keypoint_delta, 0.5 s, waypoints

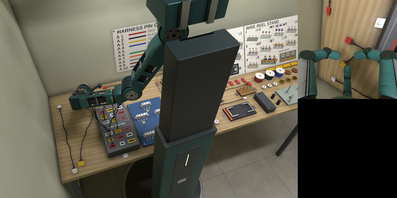R -313 1080 948, 0 90 44, 1 44 -90, 35, tips 0 -26 136, 22 13 136, -22 13 136. Base. Camera 1924, 1 75 67, 100 -2 0

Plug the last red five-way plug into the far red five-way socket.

R528560539483497501485495511t500499500i500500500m499500500
